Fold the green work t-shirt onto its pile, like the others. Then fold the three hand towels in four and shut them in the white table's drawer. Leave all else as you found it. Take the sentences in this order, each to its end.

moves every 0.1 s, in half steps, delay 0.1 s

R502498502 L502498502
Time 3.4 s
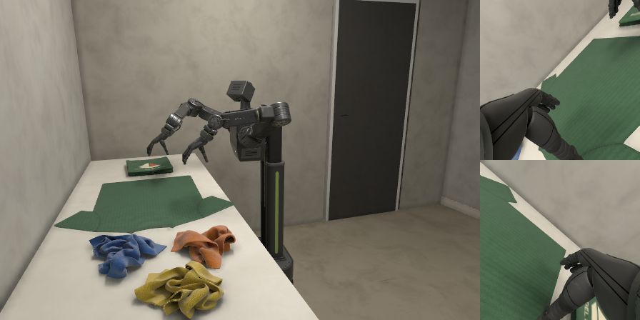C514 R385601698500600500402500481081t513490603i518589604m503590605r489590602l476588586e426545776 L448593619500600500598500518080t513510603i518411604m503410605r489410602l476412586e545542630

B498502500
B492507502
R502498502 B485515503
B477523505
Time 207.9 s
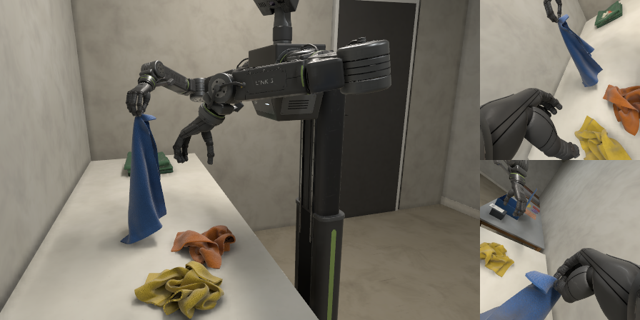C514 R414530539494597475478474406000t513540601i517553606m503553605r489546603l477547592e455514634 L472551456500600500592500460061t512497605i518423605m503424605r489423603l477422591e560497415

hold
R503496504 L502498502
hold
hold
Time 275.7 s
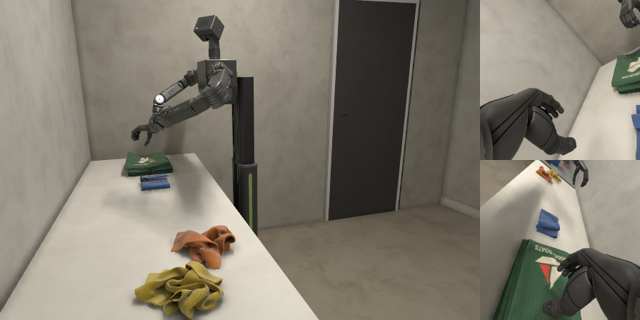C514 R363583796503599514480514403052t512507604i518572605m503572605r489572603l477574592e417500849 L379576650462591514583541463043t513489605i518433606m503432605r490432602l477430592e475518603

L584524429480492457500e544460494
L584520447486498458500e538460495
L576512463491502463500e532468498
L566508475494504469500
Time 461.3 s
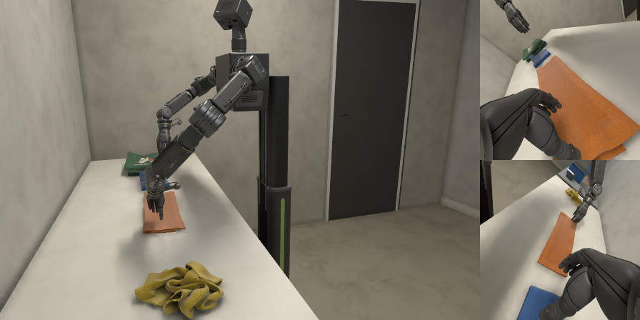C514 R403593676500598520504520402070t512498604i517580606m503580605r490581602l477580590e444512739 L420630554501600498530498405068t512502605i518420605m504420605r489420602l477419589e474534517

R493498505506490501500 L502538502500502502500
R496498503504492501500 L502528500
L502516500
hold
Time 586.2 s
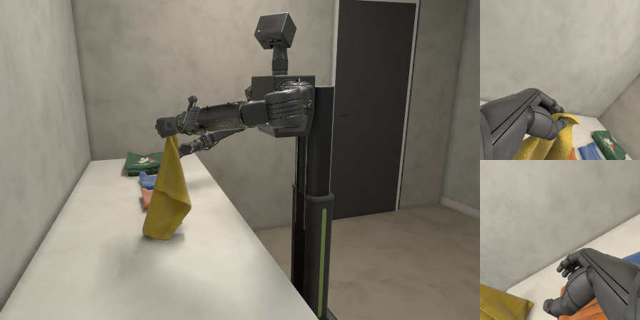C514 R431589646502521402400500498048t512509604i518570605m503569605r489570602l477572592e518554710 L435541542481526595598500520000t514459601i519447607m505452605r490458603l477457592e529521467

hold
hold
hold
hold
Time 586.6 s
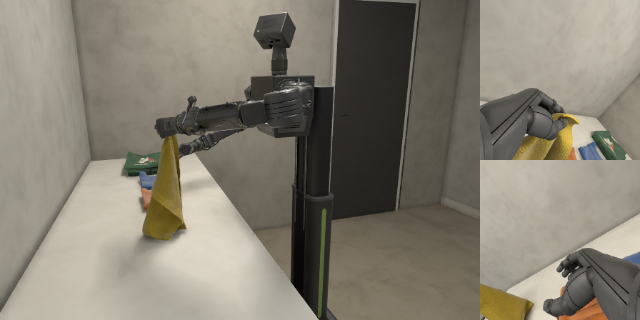C514 R430589646502521402400500498048t512509604i518570605m503569605r489570602l477572592e518554710 L434541542481526595598500519000t514459601i519447607m505452605r490458603l477457592e528520466

hold
hold
hold
hold
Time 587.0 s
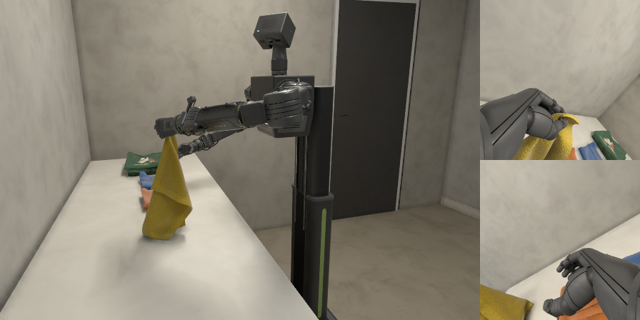C514 R430589646502521402400500498048t512509604i518570605m503569605r489570602l477572592e518554710 L434541542481526595598500519000t514459601i519447607m505452605r490458603l477457592e528520467

hold
hold
hold
hold
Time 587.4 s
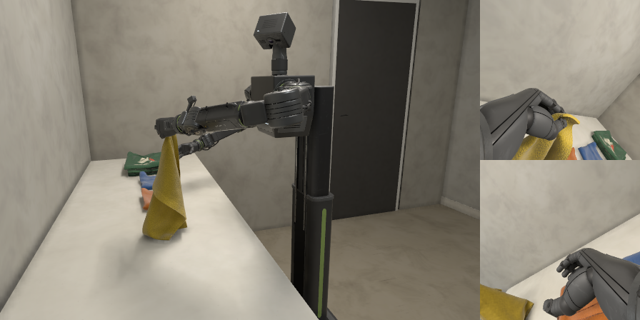C514 R430589646502521402400500498048t512509604i518570605m503569605r489570602l477572592e518554710 L434541542481526595598500519000t514459601i519447607m505452605r490458603l477457592e528520466

L502492502
L503486504502498502500
L503476506504496501500
L503468506506496501500
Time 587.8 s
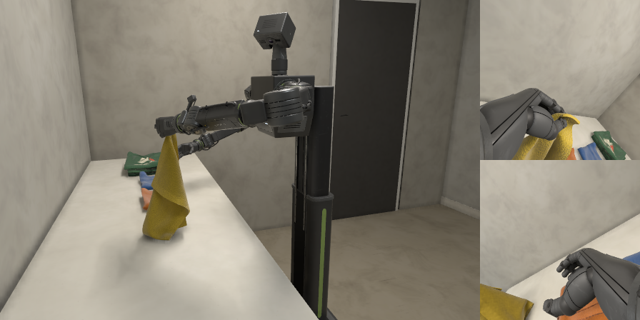C514 R430589646502521402400500498048t512509604i518570605m503569605r489570602l477572592e518554710 L434540542481525595598500520000t514459601i519447607m505452605r490458603l477457592e528520467

L502460508507494503500
L502454510507494503500
L502448510509492502500
L502446508511492502500
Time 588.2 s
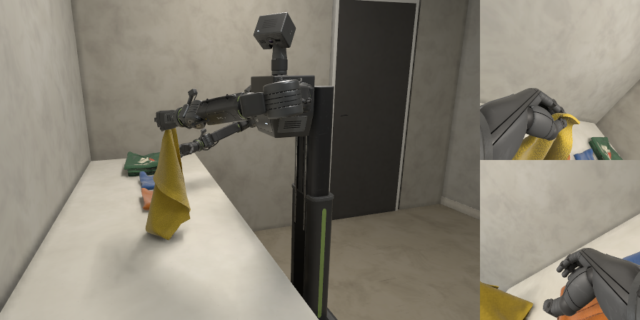C514 R430589646502521402400500498048t512509604i518570605m503569605r489570602l477572592e518554710 L434534544478521595597500523000t514459601i519447607m505452605r490458603l477457592e528515467

L503444506511492502500
L503444506509492502500
L502444502509494502500
L502444502507496503500
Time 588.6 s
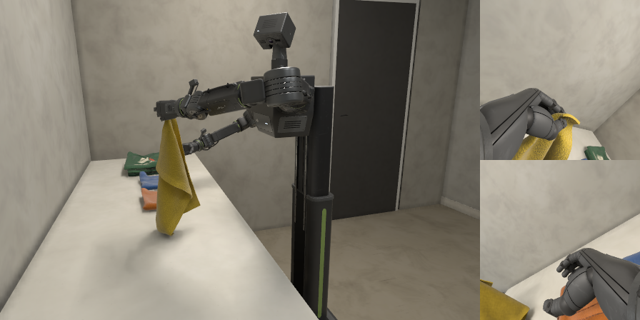C514 R430589646502521402400500498048t512509604i518570605m503569605r489570602l477572592e518554710 L434524545473516595596500527000t514459601i519447607m505452606r490458603l477457592e528508467

L502446500507498503500
L502444500
L502444498504500501500
L502444498504500501500
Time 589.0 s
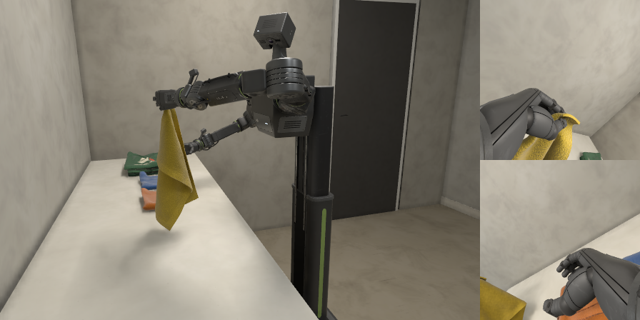C514 R430589646502521402400500498048t512509604i518570605m503569605r489570602l477572592e518554710 L433515545472512595596500529000t514459601i519447607m505452606r490458603l477457592e529502468

L501444496
L499446496504500501500
L501450494
L501456494504500501500
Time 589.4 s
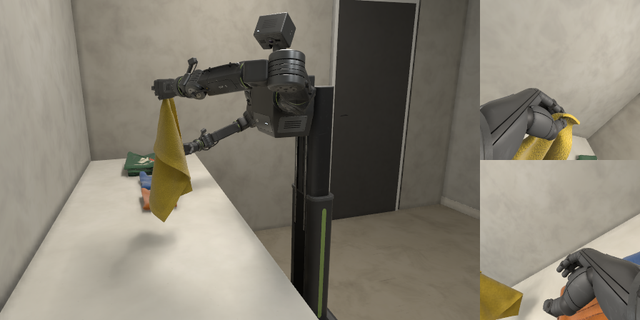C514 R430589646502521402400500498048t512509604i518570605m503569605r489570602l477572592e518554710 L433506544472510595596499528000t514459601i519447607m505452606r490458603l477457592e530498469

L501466496
L501474496
L502484498
L504492497500498502500
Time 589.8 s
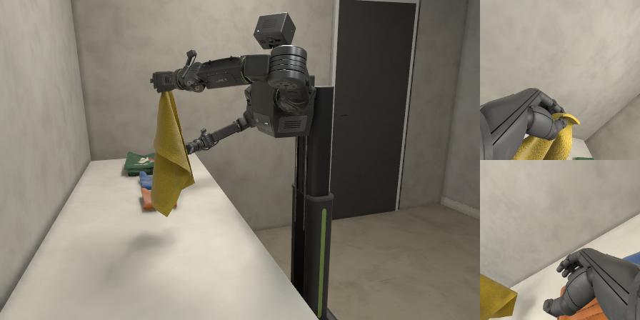C514 R430589646502521402400500498048t512509604i518570605m503569605r489570602l477572592e518554710 L433501543472509596596499528000t514459601i519447607m505452606r490458603l477457592e531496469

L504496499
hold
hold
hold
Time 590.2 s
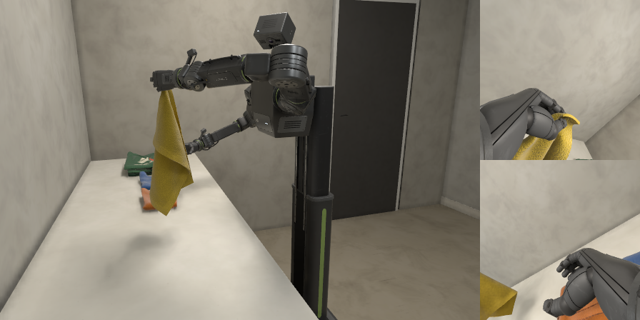C514 R430589646502521402400500498048t512509604i518570605m503569605r489570602l477572592e518554710 L433500543471509595596500529000t514459601i519447607m505452606r490458603l477457592e531495469

hold
hold
hold
hold
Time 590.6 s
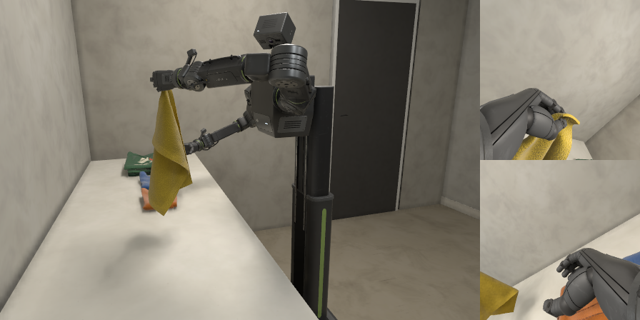C514 R430589646502521402400500498048t512509604i518570605m503569605r489570602l477572592e518554710 L433500543471509595596500529000t514459601i519447607m505452606r490458603l477457592e531495469

hold
hold
hold
hold
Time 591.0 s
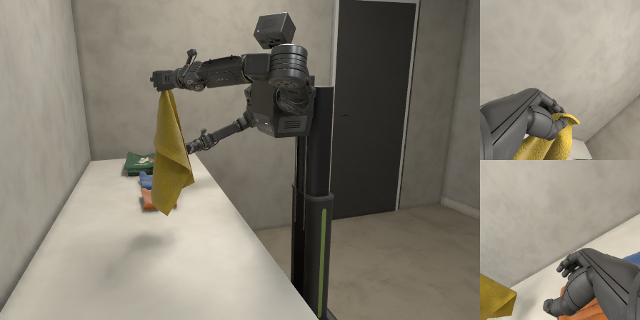C514 R430589646502521402400500498048t512509604i518570605m503569605r489570602l477572592e518554710 L433500543471509595596500529000t514459601i519447607m505452606r490458603l477457592e531495469

hold
hold
hold
hold
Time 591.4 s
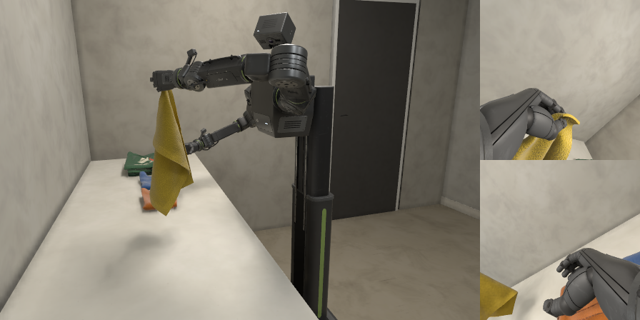C514 R430589646502521402400500498048t512509604i518570605m503569605r489570602l477572592e518554710 L433500543471509595596500529000t514459601i519447607m505452606r490458603l477457592e531495469

hold
hold
hold
hold
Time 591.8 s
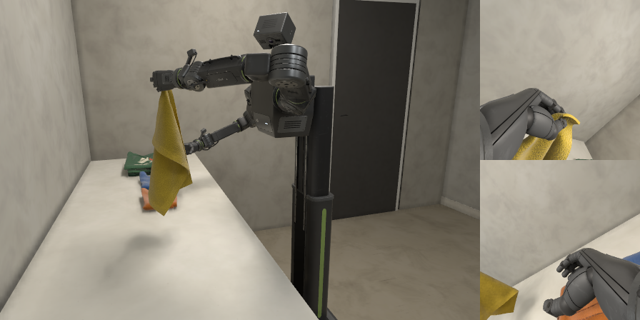C514 R430589646502521402400500498048t512509604i518570605m503569605r489570602l477572592e518554710 L433500543471509595596500529000t514459601i519447607m505452606r490458603l477457592e531495469

hold
hold
hold
hold
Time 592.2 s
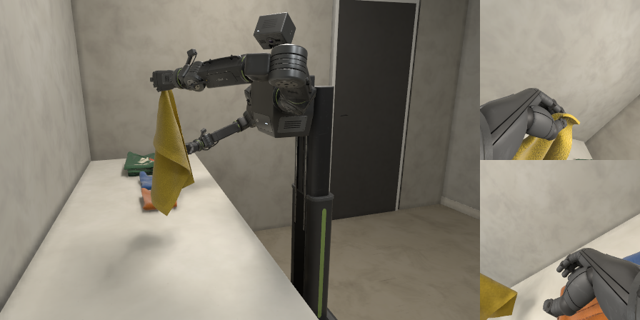C514 R430589646502521402400500498048t512509604i518570605m503569605r489570602l477572592e518554710 L433500543471509595596500529000t514459601i519447607m505452606r490458603l477457592e531495469

hold
hold
hold
hold
hold
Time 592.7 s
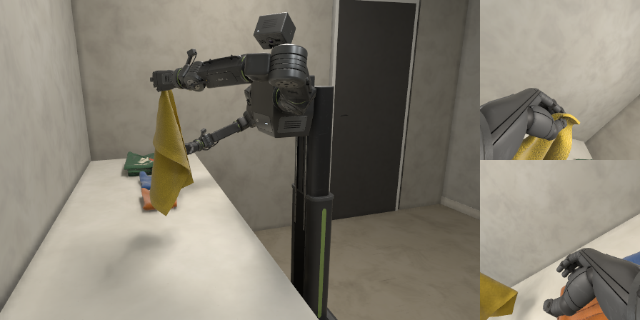C514 R430589646502521402400500498048t512509604i518570605m503569605r489570602l477572592e518554710 L433500543471509595596500529000t514459601i519447607m505452606r490458603l477457592e531495469

hold
hold
hold
hold
hold
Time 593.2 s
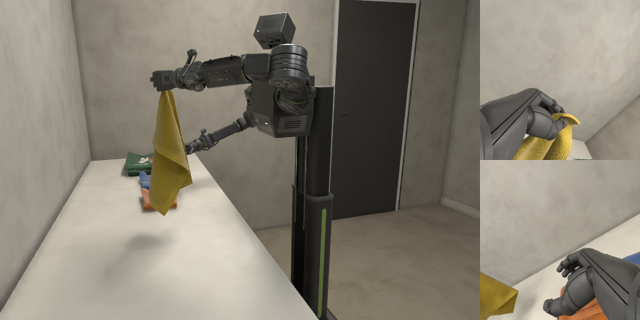C514 R430589646502521402400500498048t512509604i518570605m503569605r489570602l477572592e518554710 L433500543471509595596500529000t514459601i519447607m505452606r490458603l477457592e531495469

hold
hold
Le500494502
Le499488504
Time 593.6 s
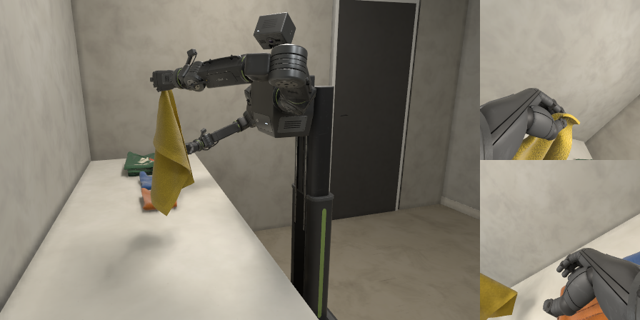C514 R430589646502521402400500498048t512509604i518570605m503569605r489570602l477572592e518554710 L433500543471509595596500529000t514459601i519447607m505452606r490458603l477457592e531495469

Le499482506
L502498502500502500500e499484506
L502498500502502498500
L500498500501502494500
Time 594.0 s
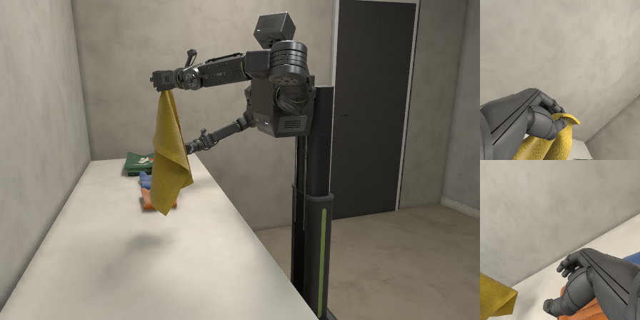C514 R430589646502521402400500498048t512509604i518570605m503569605r489570602l477572592e518554710 L433500543471509595596500529000t514459601i519447607m505452606r490458603l477457592e531493470

L498498500502502491500
L495498497504502489500
L493500495504504487500
L493500493505504483500
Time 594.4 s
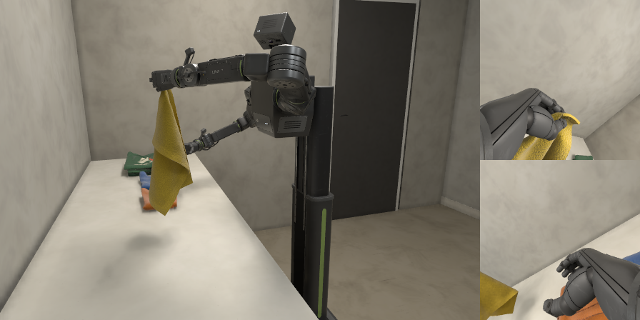C514 R430589646502521402400500498048t512509604i518570605m503569605r489570602l477572592e518554710 L432500543473509596596496528000t514459601i519447607m505452606r490458603l477457592e530496469

L491500494505506483500
L491498496504506481500
L491498496505506483500
L491498496507504482500
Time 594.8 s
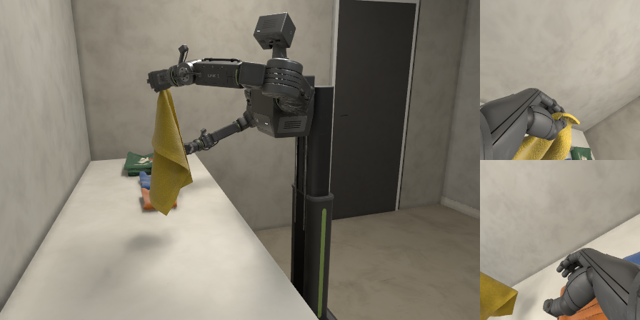C514 R430589646502521402400500498048t512509604i518570605m503569605r489570602l477572592e518554710 L430500542477509597596485525000t514459601i519447607m505452606r490458603l477457592e527503468

L491498496505502485500
L491498496506496489500
L493500495505490495500
L493500495504484499500
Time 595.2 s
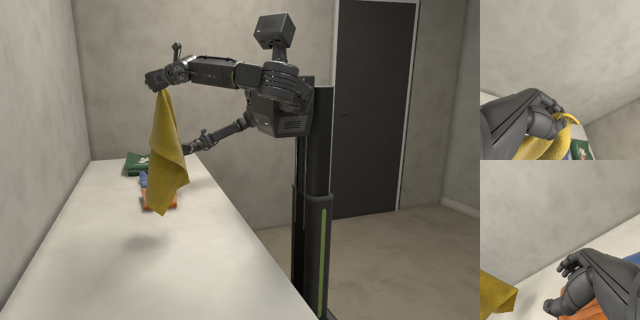C514 R430589646502521402400500498048t512509604i518570605m503569605r489570602l477572592e518554710 L428500542479508597594476523000t514459601i519447607m505452606r490458603l477457592e525504469

L493500497503482504500
L493500497503480504500e508456509
L493500497503480504500e503470507
L493500497503482504500
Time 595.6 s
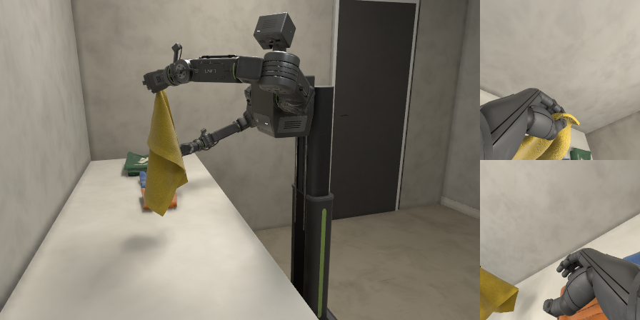C514 R430589646502521402400500498048t512509604i518570605m503569605r489570602l477572592e518554710 L426501541469506595592476531000t514459601i519447607m505452606r490458603l477457592e526498470

L493500497505482503500
L493498495505480503500
L493498493505478505500
L490496492505478505500
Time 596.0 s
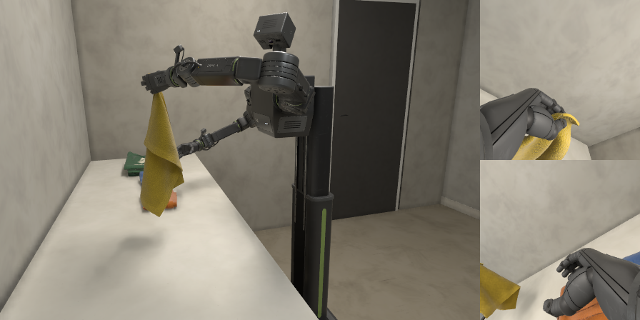C514 R430589646502521402400500498048t512509604i518570605m503569605r489570602l477572592e518554710 L424501541460504591589476540000t514458601i519447607m505452606r490458603l477457592e525500470

L490496492505480505500
L491496494505480505500
L493498495505480505500e480540502
L493498495505478505500
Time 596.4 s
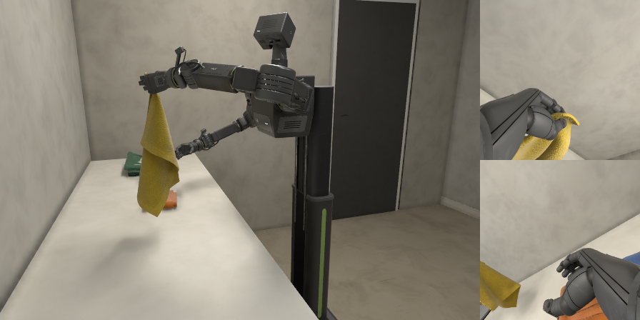C514 R430589646502521402400500498048t512509604i518570605m503569605r489570602l477572592e518554710 L422501539449500586584477550000t514458601i519447607m505452606r490458603l477457592e523506469

L493500495505480505500
L493498495503480506500e480534504
L495498495503480506500
L495498497503480506500e475534509
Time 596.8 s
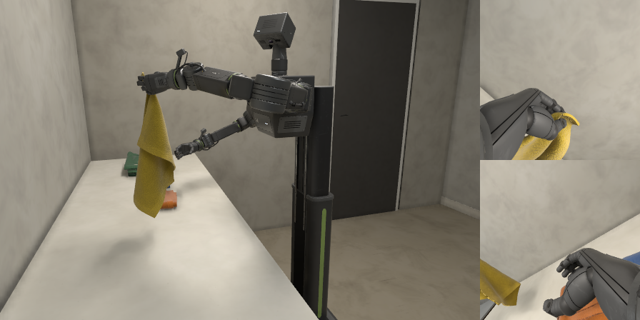C514 R430589646502521402400500498048t512509604i518570605m503569605r489570602l477572592e518554710 L420501538439497579578478559000t514458601i519447607m505452606r490458603l477457592e520512470

L495500497503480506500
L493500497503480506500
L493500497503478506500e474524511
L495500497501478506500e474526515
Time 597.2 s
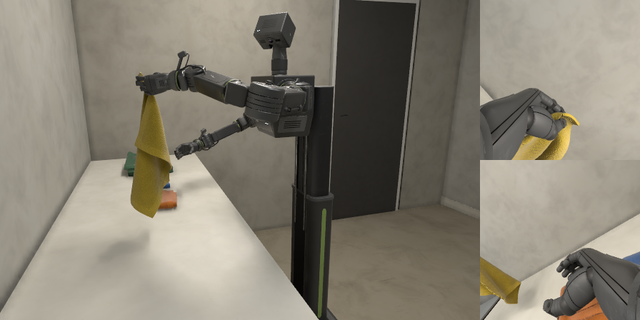C514 R430589646502521402400500498048t512509604i518570605m503569605r489570602l477572592e518554710 L418501538431494572572479567000t514458601i519447607m505452606r490458603l477457592e516517471

L495500497501480506500e472532516
L495498497501480506500e471536518
L495500497503480506500
L495500497503480506500e471534520
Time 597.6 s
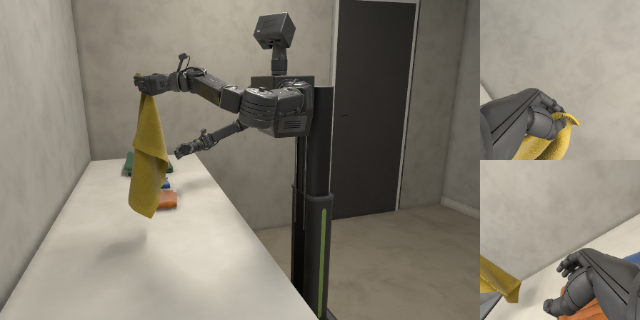C514 R430589646502521402400500498048t512509604i518570605m503569605r489570602l477572592e518554710 L416501537423491563564481575000t514458601i519447607m505452606r490458603l477457592e512522474

L495500497503480506500
L495500497503480506500e472534522
L495500497501480506500
L495502497501480506500e470532526
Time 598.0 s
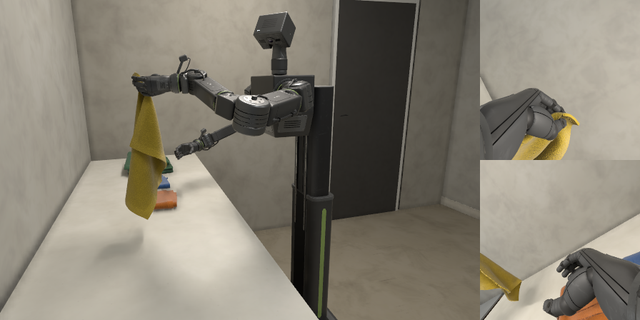C514 R430589646502521402400500498048t512509604i518570605m503569605r489570602l477572592e518554710 L415501536417488554555482581000t514458601i519447607m505452606r490458603l477457592e507526477

L495500497501480506500
L497500496503480506500e472526526
L498498498503482504500e474526525
L500500498503484504500
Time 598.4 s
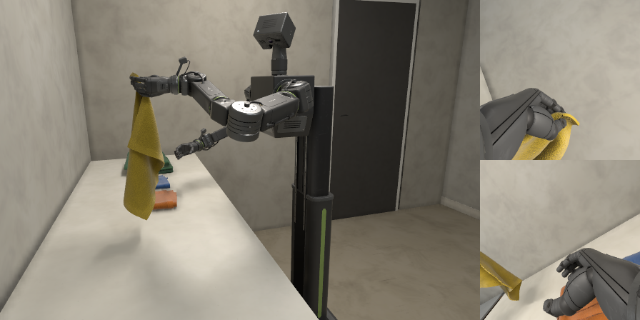C514 R430589646502521402400500498048t512509604i518570605m503569605r489570602l477572592e518554710 L413501535412485544547483587000t514458601i519447607m505452606r490458603l477457592e503531481

L500500498501488504500e482522522
L502500498500492502500
hold
hold
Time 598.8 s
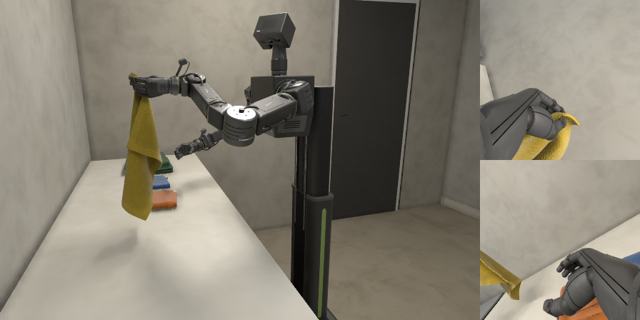C514 R430589646502521402400500498048t512509604i518570605m503569605r489570602l477572592e518554710 L412501535409483538540483590000t514458601i519447607m505452606r490458603l477457592e500534484

hold
hold
hold
hold
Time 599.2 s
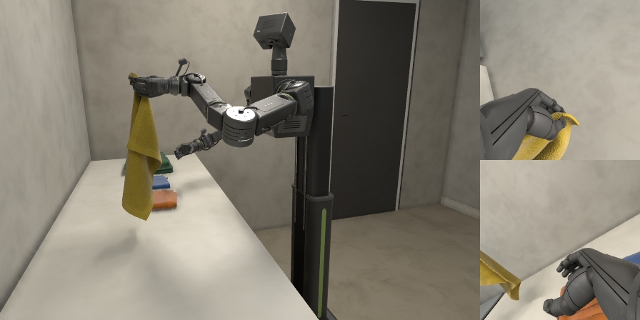C514 R430589646502521402400500498048t512509604i518570605m503569605r489570602l477572592e518554710 L413501535409483537540483590000t514458601i519447607m505452606r490458603l477457592e499535484

L504498497
hold
hold
hold
